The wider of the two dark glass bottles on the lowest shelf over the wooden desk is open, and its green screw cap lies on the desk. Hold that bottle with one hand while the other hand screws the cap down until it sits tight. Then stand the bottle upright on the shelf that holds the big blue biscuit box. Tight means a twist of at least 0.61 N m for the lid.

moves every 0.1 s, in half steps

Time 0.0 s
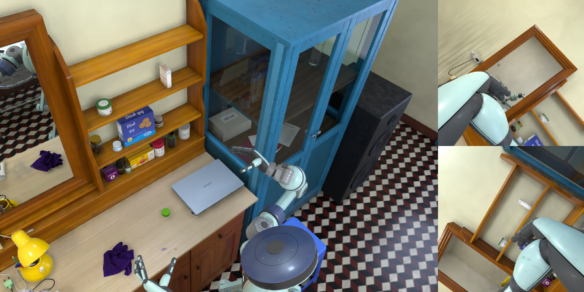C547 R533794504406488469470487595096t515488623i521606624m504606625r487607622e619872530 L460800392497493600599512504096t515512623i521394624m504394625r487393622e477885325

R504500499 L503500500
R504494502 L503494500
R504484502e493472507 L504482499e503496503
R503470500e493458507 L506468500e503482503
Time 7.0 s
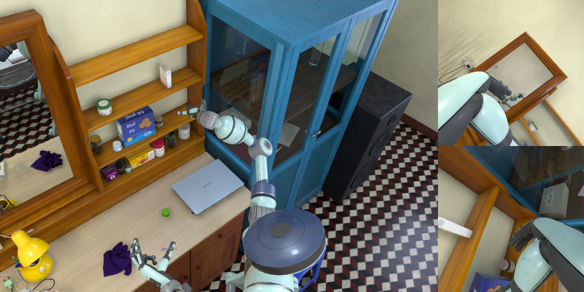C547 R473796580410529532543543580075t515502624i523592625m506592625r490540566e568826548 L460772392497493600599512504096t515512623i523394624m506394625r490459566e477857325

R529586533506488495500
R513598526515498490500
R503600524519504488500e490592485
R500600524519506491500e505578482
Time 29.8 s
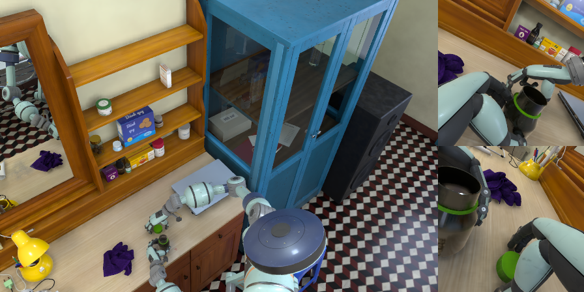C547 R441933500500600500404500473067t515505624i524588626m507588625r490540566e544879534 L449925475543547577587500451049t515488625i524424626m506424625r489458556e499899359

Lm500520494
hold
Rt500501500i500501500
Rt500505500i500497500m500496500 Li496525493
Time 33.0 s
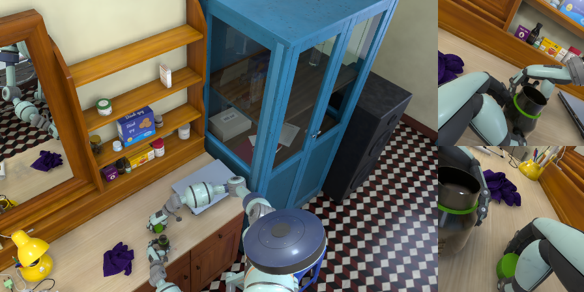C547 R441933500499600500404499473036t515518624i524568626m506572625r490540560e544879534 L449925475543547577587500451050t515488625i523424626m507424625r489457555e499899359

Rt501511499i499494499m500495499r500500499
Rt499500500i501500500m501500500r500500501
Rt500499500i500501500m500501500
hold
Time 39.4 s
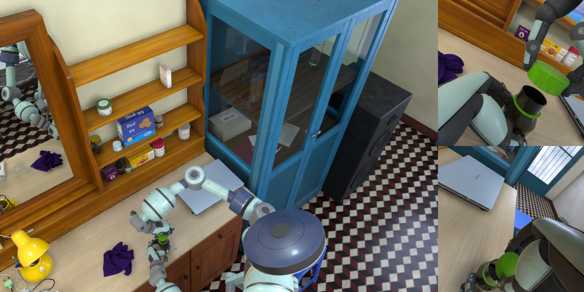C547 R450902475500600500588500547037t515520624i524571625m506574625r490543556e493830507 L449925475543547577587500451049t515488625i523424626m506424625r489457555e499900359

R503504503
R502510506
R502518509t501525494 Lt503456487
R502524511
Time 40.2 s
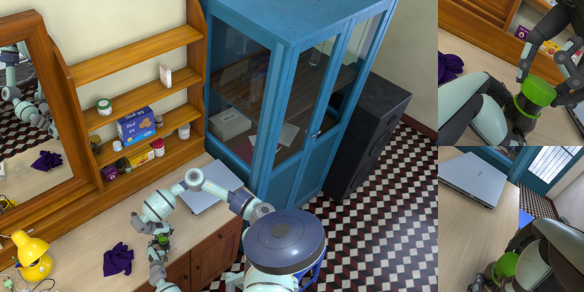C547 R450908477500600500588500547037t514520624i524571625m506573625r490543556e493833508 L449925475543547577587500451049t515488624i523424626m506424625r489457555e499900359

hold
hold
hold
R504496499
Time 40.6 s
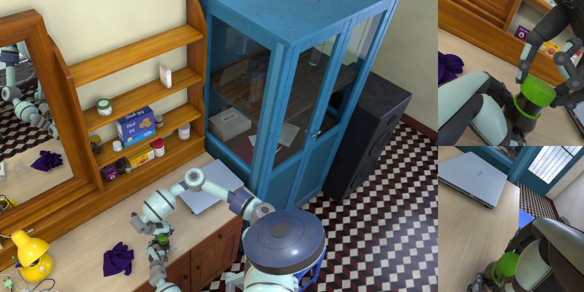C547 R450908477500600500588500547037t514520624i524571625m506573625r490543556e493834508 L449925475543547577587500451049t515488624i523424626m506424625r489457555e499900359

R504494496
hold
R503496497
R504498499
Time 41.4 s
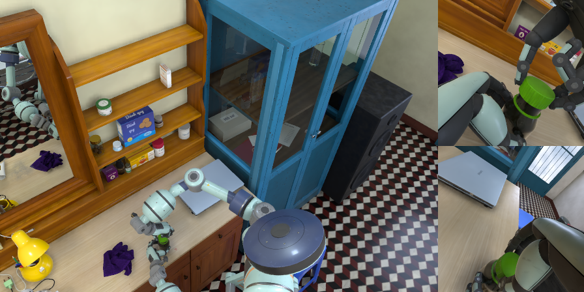C547 R450909476500600500588500547037t514520624i524571625m506573625r490543556e492834508 L449925475543547577587500451049t514488624i523424626m506424625r489457555e499900359

hold
hold
hold
R503500500t504533489i498485496m499483494
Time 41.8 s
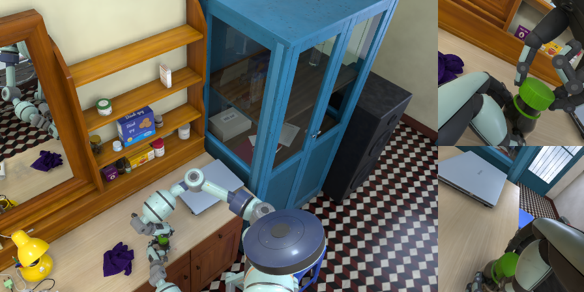C547 R450909476500600500588500547037t514520624i524571625m506573625r490543556e492834508 L449925475543547577587500451049t514488624i523424626m506424625r489457555e499900359

Rt504535488i498484496
R503504500t504536488m499482494
R503506500
R504508499
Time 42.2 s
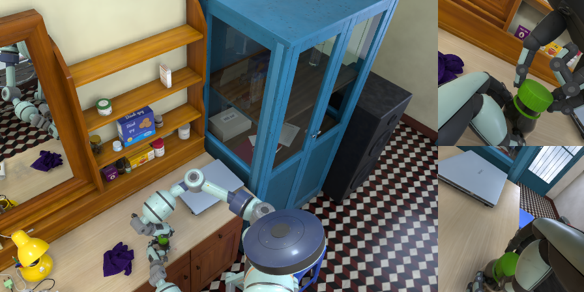C547 R450910476500600500588500547036t515521624i524571625m505573625r490543556e492835507 L449925475543547577587500451049t514488624i523424626m506424625r489457555e499900359

R504508499
R503506500
R503502500500506500500
R503502500500542500500
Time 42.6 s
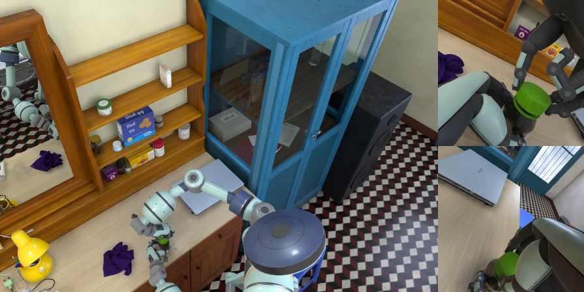C547 R450911476500600500589500545036t515521624i524571625m505574625r490543556e492836507 L449925475543547577587500452049t514488624i523424626m506424625r489457555e499900359

R506502500500578500500e499522496
R504502502500596500500
R504502502499600501500
R506502500499602501500e520524528 Lt504456487
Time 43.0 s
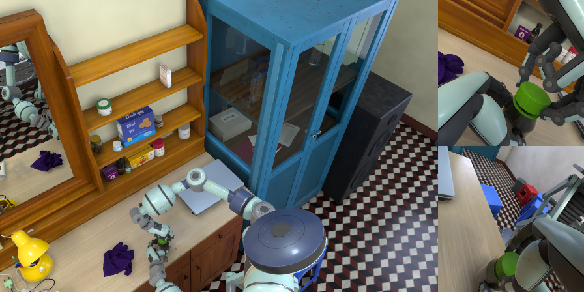C547 R451911476500600500598500482036t515521624i524571625m505574625r490543556e496839513 L449925475543547577587500451049t514488624i523424626m506424625r489457555e499899359

R504502499500600500500
R501502499500602500500e534510539
R503502500499600501500
R501502501500602500500
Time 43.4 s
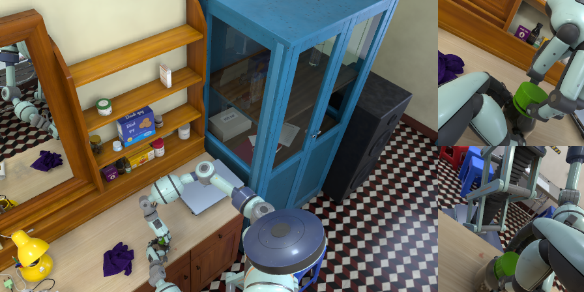C547 R451911476500600500561500420036t515521624i524571625m505574625r490543556e506839525 L449925475543547577587500451049t514488624i523424626m506424625r489457555e499899359

R501504501500602500500e548502543
R500504500499600501500
R500502500500600503500
R501504501500586500500e534490523
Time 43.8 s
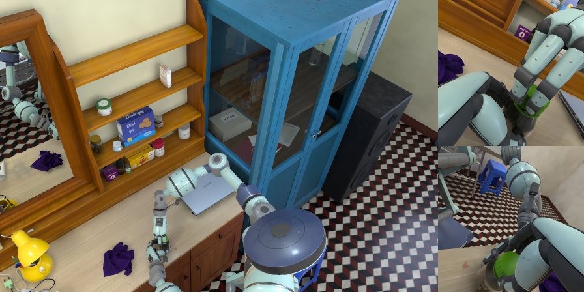C547 R451911476500600501490501400036t516521624i524572625m505574625r490543556e521838536 L449925475543547577587500451049t515488624i523423626m506423625r489457555e499899359

R499504501500572500500t501534488i498482495
R499504501501566501500e508474503
R500504503501560501500
R500504503501552501500
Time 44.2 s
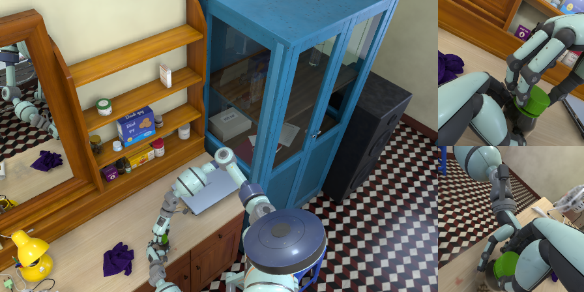C547 R451911475501600500444500417036t516521624i524571625m506573625r490543556e528832540 L449925475543547577587500451049t515488624i523423626m506423625r489457555e499899359

R500504503501548501500
R501504504501546501500e492506497
R501504504501548501500e493530498
R501506504500552500500e494542500
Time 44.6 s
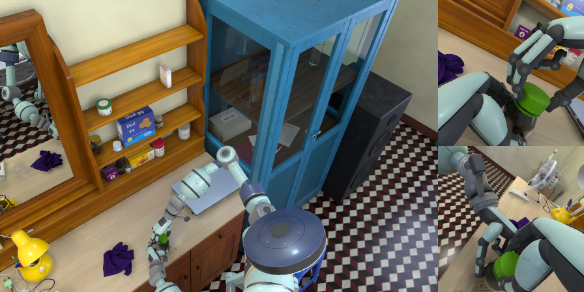C547 R451911475500600500419500441036t515521624i524571625m506573625r490543556e530832541 L449925475543547577587500451049t515488624i523423626m506423625r489457555e499899359

R500506503501554501500e489546496 Le497502508
R500504503501558501500e483548493 Le498496510
R500504506501570501500e475558484
R500506506501584501500e460558476
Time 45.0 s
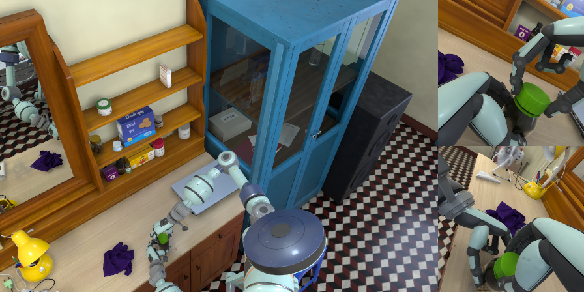C547 R451911475500600500402500482036t515521624i524571625m506573625r490543556e531842541 L449925475543547577587500451049t515488624i523423626m506423625r489457555e499899359

R500506506501592501500
R501504504503598500500
R501504504503572500500
hold
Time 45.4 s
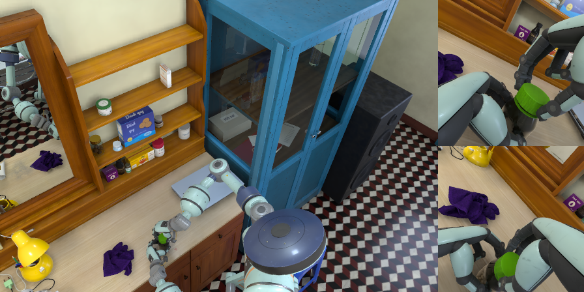C547 R450911475500600499409500542036t514520624i524570625m505573625r490543556e520849535 L449925475543547577587500451049t515488624i523423626m506423625r489457555e499899359

R502502506503508500500
Lt502457487i498525493m501521493
Rt503537487m500482493
R501504501501516501500t504543483i497480494m500479492
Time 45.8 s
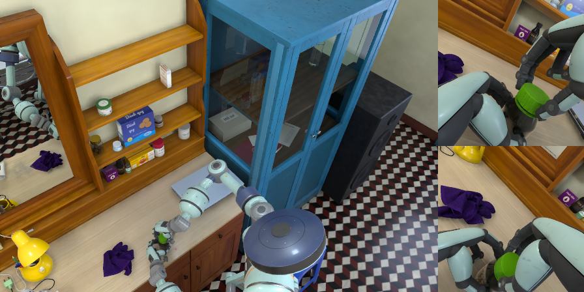C547 R450911475500600499411500545036t514520624i524570625m506573625r490543556e519849534 L449925476543547577587500452050t515488624i524423626m507423625r489457555e499899359

R500504500501540501500t504544482
R500502500501554499500
R501502499501556499500
R503502500503556500500e450518453
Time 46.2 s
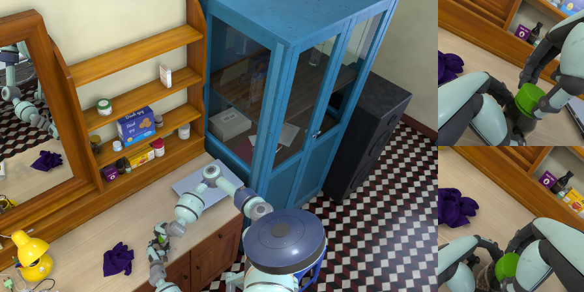C547 R450912474500600499431500573036t510520624i524569625m506573625r490543556e512852528 L449926475543547577587500451049t514488624i524424626m508423625r489457555e499899359

R504502502503556500500t510544482m499478491
R504502502501542499500
Rt516544482m499477491
Rt518544482m498476491
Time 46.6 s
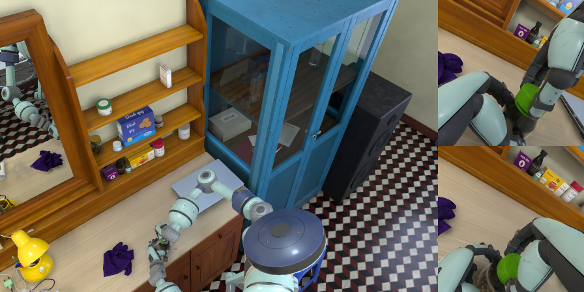C547 R450912474500600500454500589035t504521623i524567625m508574625r490543556e507854523 L449925475544547577587500451049t513488624i525424626m508423625r489457555e499899359

Rt520544482
R504502502500504500500 Lt505457487i496525493
R504502502500520500500t520545481e479496479
R503502503499540499500e466480471
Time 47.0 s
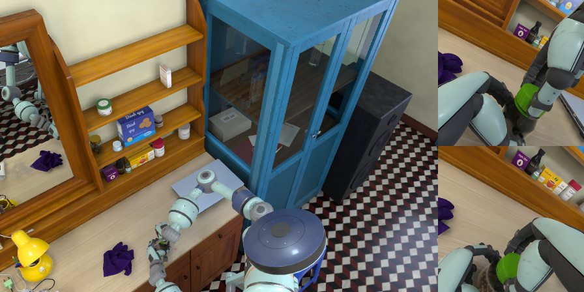C547 R450912475499600500458500591035t506521624i524568625m507574625r490543556e506854522 L449925476544547576587500450050t513488624i524424626m508423625r489457555e499898359

R503502503499554499500t521545481e460476464
R503502503501558499500e459482456
R504500502501544499500t523545480e470490466 Lt507457487m498522493
Rt525546480
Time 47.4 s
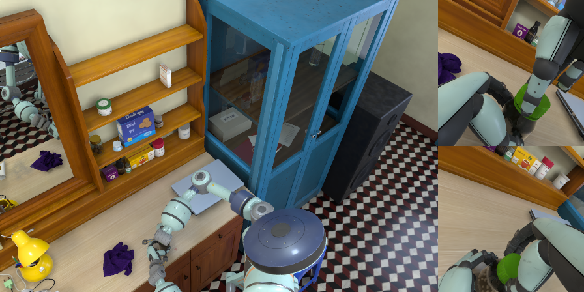C547 R450912475500600501490499600034t503521623i524566624m508574625r490543556e500849517 L450925476545547576586499449050t511488624i524424626m508423626r489457555e498898359

Lt510457487
hold
Rt522542484i497485495m497477491 Lt509461489i497523494m498520493
R503502500499496499500t513520496i498493498m498489497e491494490 Lt504482498i498511498m499510498
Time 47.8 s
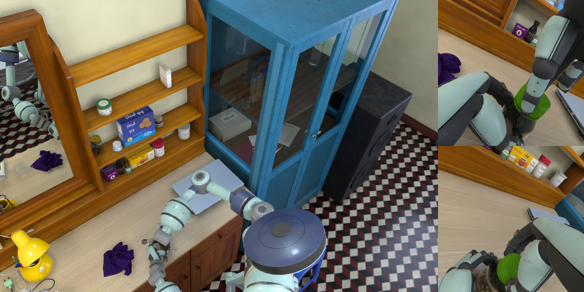C547 R450912475500600501491499600034t503521623i525566624m508574625r490543556e500849516 L450925476545547576586500449050t511488624i524423626m508422626r489457555e498898360

R503500500499482499500t501500500i500501500m500499500e495478497 Lt499500500i500499500m501500500
R504500502499472499500t500499500m500501500 Lt499500500m500499500
R504500499500468500500e504488507 Lt499500500i500499500m500499500
R504498499500468500500t500501500i500501500m500501500 Li500499500m500499500
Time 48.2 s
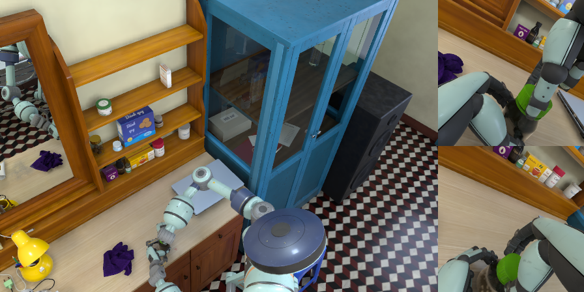C547 R450912475500600500471500596039t504518623i525569625m508576625r490543556e501844519 L449925475543547577587500451054t511491624i524422626m508422626r489457555e499898359

R503496500500470500500t500499500i500501500m500502500 Lt499500500i500498500m500498500
R503496500499474499500t502496500i500505500m500506500r500499502 L499488490t500503500i500495500m500494500r500501502
R503498497500480500500t507492500i499510500m499508500r500499505 L493482477t502505500i500493500m499492500r500501505
R504498499498488504500t509492500i499514500m499510500r500499506 L480470456t503506500i500491499m499491499r500501505
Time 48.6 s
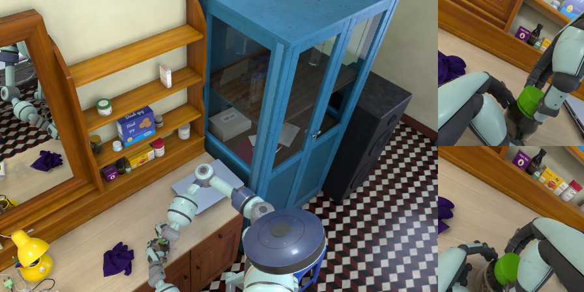C547 R450912475500600500453500588048t506514624i525574625m508581625r490542558e504843522 L448924473543547577587500452062t512493624i524417626m508416626r489458557e498899357

R507500499495498510500t507492500i499513500m499510500r500499506 L470458436t503506500i500490499m499490499r500501505
R510502502495504518500t504493500i500511500m499511500r500499505 L465446427t502507500i500490499m499490499r500501505
R514506504491508526500t502492501i500510501m499511500r500499504e513510512 L465436430t501507500i500492500m499492500r500501505
R517508504490508531500t502491501i500510501m500511500 L469428434r501501504
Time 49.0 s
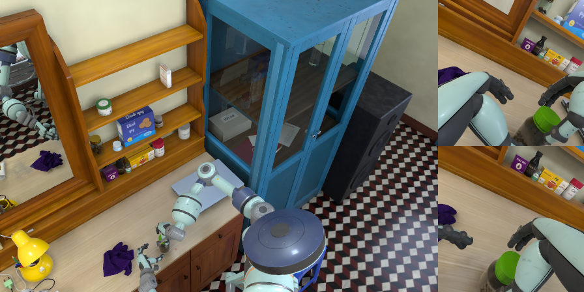C547 R451912475487599496454498589073t514504624i524590625m506595625r490540565e508844526 L440913459542547577588500452082t514502624i524405625m507404625r490459564e494895346

R517508504489508533500i500506500m500506500 L471422440
R515508502489508533500m500502500e523536514 L474420446
R514510504489510533500m500498500e522536513 L475418447
R514512504488510532500e518530508 L481432458
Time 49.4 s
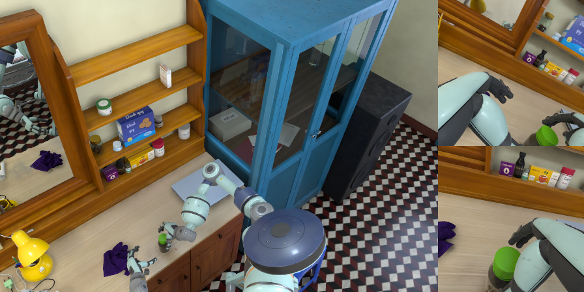C547 R453914476463592489461495592085t515498625i524596625m506600625r490540566e514850530 L433897446543547577588500452086t515504624i524403625m506403625r490460566e490889336

R511514501487508533500m500497500e514528504 L488452471
R508516501489508533500m500497500e513538499 L495476486
R507516502489508533500e517548498
R504518502489510533500e520554498 L503496500
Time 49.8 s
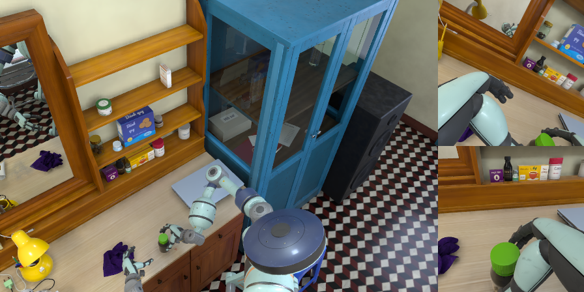C547 R453917475441579484468495595083t515498625i524596625m506596625r490540566e519857532 L431890442543547577587500451086t515504624i524403625m506403625r490460566e488886334

R504520502489508533500e520556493
R501520499488508532500e523560490 L504498499
R500520497490508531500e533574486
R500522497490508531500e548588482
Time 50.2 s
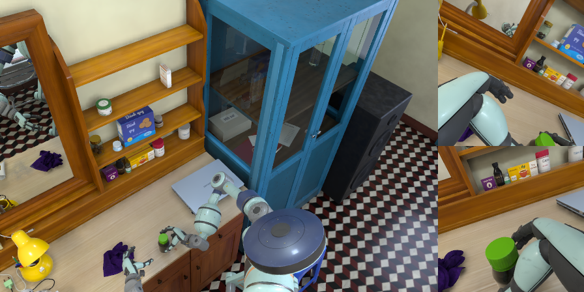C547 R452921475423562482476497597083t515498625i524596625m506596625r490540566e526871531 L431890442543547577587500451086t515504624i524403625m506403625r490460566e488886334

R500522497490508531500e561596475
R501520499490506528500e560588471
R503516500494504521500e547568472
R503510500496504514500e527544476
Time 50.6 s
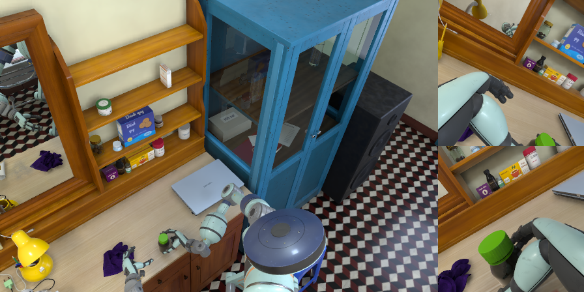C547 R451924475412545483481500598083t515498625i524596625m506596625r490540566e540888527 L431890442543547577587500451086t515504624i524403625m506403625r490460566e488886334

Re507520486
hold
hold
hold
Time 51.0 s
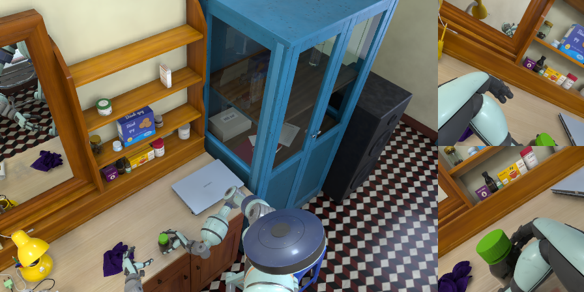C547 R451925475411542483482500598083t515498625i524596625m506596625r490540566e542890526 L431890442543547577587500451086t515504624i524403625m506403625r490460566e488886334

R503502495t500502500i500496500m500497500
R505504490t500504500i500495500m500495500e497516484
Ri500495500m500495500e498516486
Rt500504500i500494500m500495500
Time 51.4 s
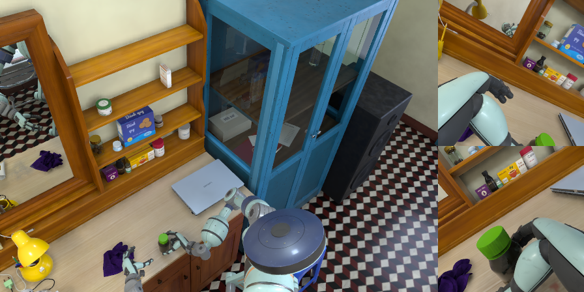C547 R452925474411542484482500598075t515501625i524592625m506592625r490540566e543892524 L431890442543547577587500451086t515504624i524403625m506403625r490460566e488886334

Rt500504500i500494500m500495500
Rt500504500i500494500m500495500
R501498499t500504500i500494500m500495500
Rt500504500i500495500m500495500
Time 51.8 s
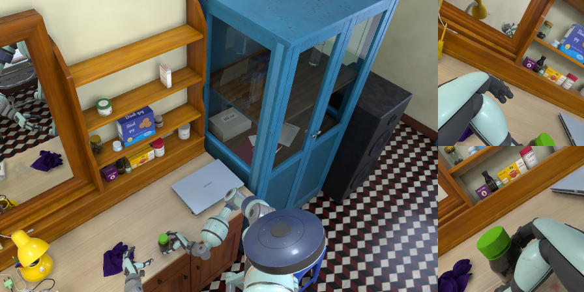C547 R452925474411542484482500598065t515506625i524585625m506586625r490540566e543892524 L431890442543547577587500451086t515504624i524403625m506403625r490460566e488886334

Rt500504500i499500500m500495500
Rt500504500i500501500m500495500
Rt500504500i500502500m500499500
Rt500504500m500501500
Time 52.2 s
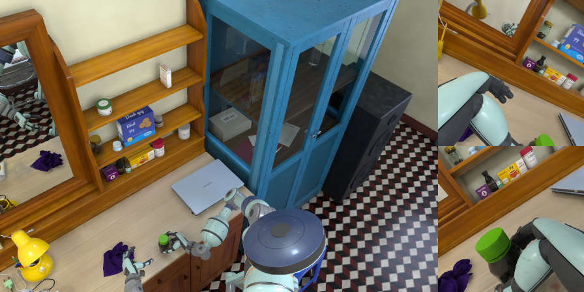C547 R452925474411542484482500598058t515510625i524584625m506582625r490540566e543892524 L431890442543547577587500451086t515504624i524403625m506403625r490460566e488886334

Rt500504500
Rt500504500
Rt500499500
Rt500511499i499493500m500493499r500500499
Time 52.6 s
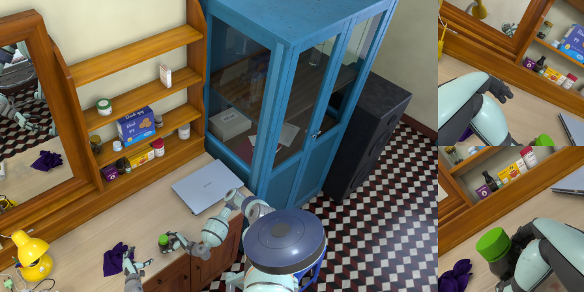C547 R452925474411542483482500598056t515513625i524584625m506583625r490540566e543892524 L431890442543547577587500451086t515504624i524403625m506403625r490460566e488886334

Rt502525495i499487499m500487497r500500497
Rt503536490i499482497m500482495
Rt503533491i499484498r500500497
Rt503534490i499482497m499479495r500500497
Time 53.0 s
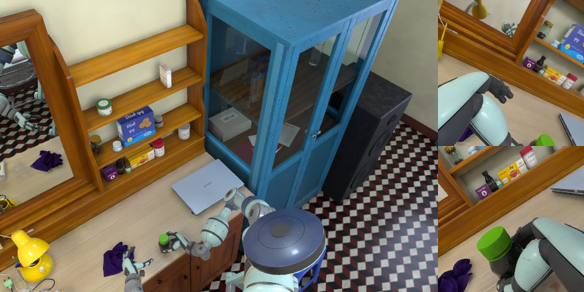C547 R452925474411542484482500598049t515517624i524580625m507582625r490540563e543892524 L431890442543547577587500451086t515504624i524403625m506403625r490460566e488886334

R503496500
R503482500r500500497e499506493
R503466503r500501497e507510493
R499446514500502500500e514512495
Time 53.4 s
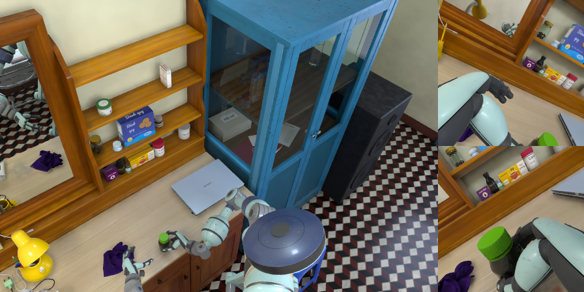C547 R451922474411542484482500598048t515517624i524580625m506581625r490541559e545893524 L431890442543547577587500451086t515504624i524403625m506403625r490460566e488886334

R494430532500506500500e517512493
R487428554500512500500t503534490r500501498e519512491
R483438574501518501500e513512491
R482444583501520501500e500500503
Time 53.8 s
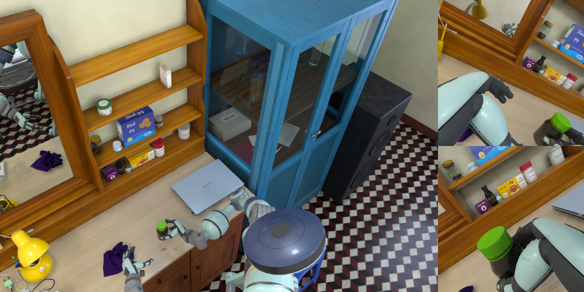C547 R448908486410543491490500600048t515517624i524580625m506581625r490542556e551894524 L431890442543547577587500451086t515504624i524403625m506403625r490460566e488886334

R483444587501518501500
R485442588501518501500
R490444589500520500500
R496446589500520500500e483468520
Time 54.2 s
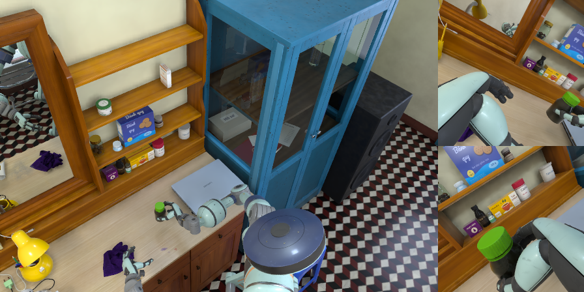C547 R444897505410543504504499600048t515517624i524580625m506581625r490542556e551888530 L431890442543547577587500451086t515504624i524403625m506403625r490460566e488886334

R499448589501518501500e487464522
R502448589501518501500e490466519
R504446592500520500500e492468518
R510448593500518500500e493468517
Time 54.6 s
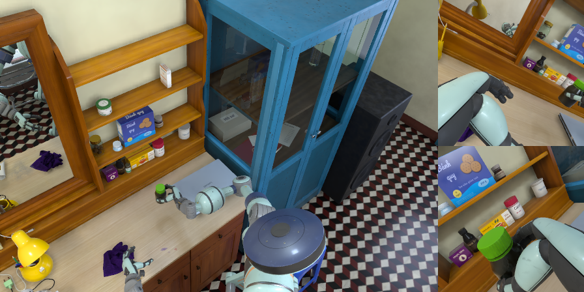C547 R444886525411542516518499598048t515517624i524580625m506581625r490542556e552878536 L431890442543547577587500451086t515504624i524403625m506403625r490460566e488886334

R514448592500518500500e498470515
R519450590500518500500e499470514
R523450592503518500500e499468514
R526452589503518500500e502470514
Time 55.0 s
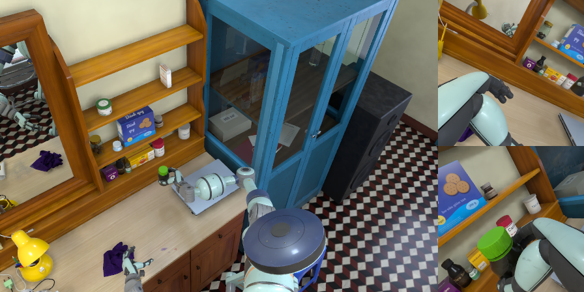C547 R446875546414543528530498595048t515517624i524580625m506581625r490542556e555868542 L431890442543547577587500451086t515504624i524403625m506403625r490460566e488886334

R531450590500518500500
R537450593500518500500
R543452593500518500500
R548454591500518500500
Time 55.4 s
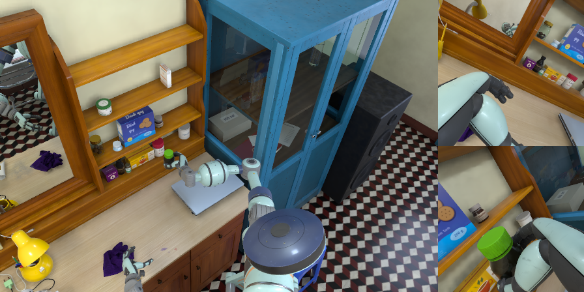C547 R452865565418543539542498591048t515517624i524580625m506581625r490542556e561856546 L431890442543547577587500451086t515504624i524403625m506403625r490460566e488886334

R551454588500518500500e508500501
R550454584500516500500e499546490
R553458584500516500500e496548490
R556456581501516501500e497512497
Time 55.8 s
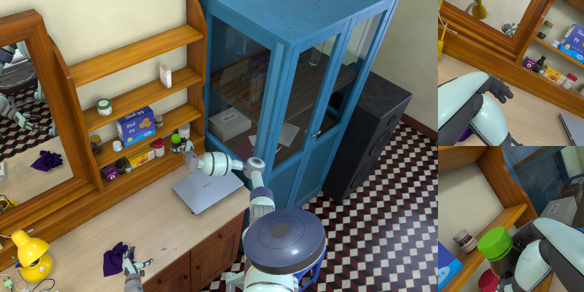C547 R461856584424544548553498585048t515517624i524580625m506581625r490542556e565857546 L431890442543547577587500451086t515504624i524403625m506403625r490460566e488886334

R558452577501516501500e500486503
R556450573501514501500e497478505
R555452571501514501500e495474507
R554454570500514500500e495472507
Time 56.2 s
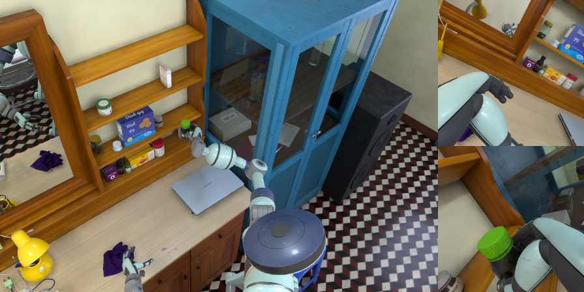C547 R472847602430543557562497578048t515517624i524580625m506581625r490542556e568859546 L431890442543547577587500451086t515504624i524403625m506403625r490460566e488886334

R554454567500514500500e491466508
R544464552501510501500e492462509
R531474532501508501500
R516486512
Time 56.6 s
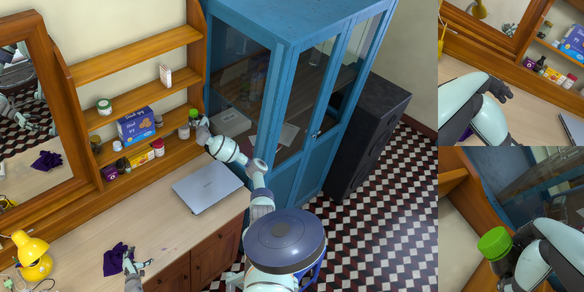C547 R481840615435543563569497573048t515517624i524580625m506581625r490542556e568858546 L431890442543547577587500451086t515504624i524403625m506403625r490460566e488886334

hold
hold
hold
hold
